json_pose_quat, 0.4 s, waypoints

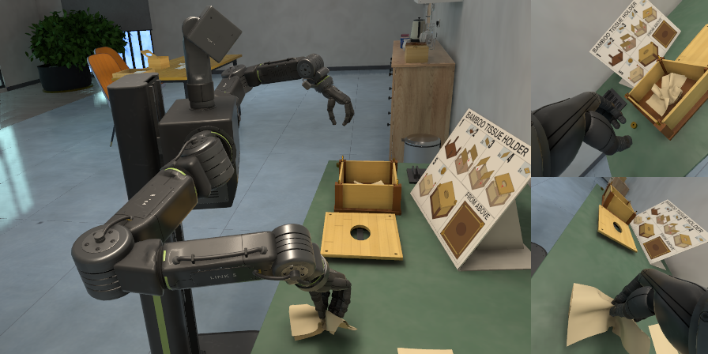R 286 -427 49, 0 0 -100, 71 71 0, 0, tips 12 33 106, 16 43 106, 3 41 106, -10 38 102, -23 40 92. L 448 308 206, 0 -1 -100, -92 39 0, 20, tips 12 -23 104, 18 -55 106, 3 -56 106, -11 -56 102, -23 -58 92. Base. Camera 191 -1106 592, 0 93 -37, 100 -3 -6
{"right": {"position": [0.286, -0.427, 0.049], "rotation": [0.002, 0.382, 0.924, 0.001], "gripper": 0.000, "thumb": [0.012, 0.033, 0.106], "index": [0.016, 0.043, 0.106], "middle": [0.003, 0.041, 0.106], "ring": [-0.010, 0.038, 0.102], "little": [-0.023, 0.040, 0.092]}, "left": {"position": [0.448, 0.308, 0.206], "rotation": [0.002, 0.553, -0.833, 0.003], "gripper": 0.020, "thumb": [0.012, -0.023, 0.104], "index": [0.018, -0.055, 0.106], "middle": [0.003, -0.056, 0.106], "ring": [-0.011, -0.056, 0.102], "little": [-0.023, -0.058, 0.092]}, "base": [0.000, 0.000, 0.000]}

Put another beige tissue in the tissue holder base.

{"right": {"position": [0.298, -0.396, 0.119], "rotation": [0.000, 0.381, 0.925, 0.001], "thumb": [0.015, 0.060, 0.095], "index": [0.016, 0.029, 0.101], "middle": [0.004, 0.033, 0.102], "little": [-0.023, 0.041, 0.091]}, "left": {"position": [0.448, 0.308, 0.205], "thumb": [0.012, -0.023, 0.105]}}
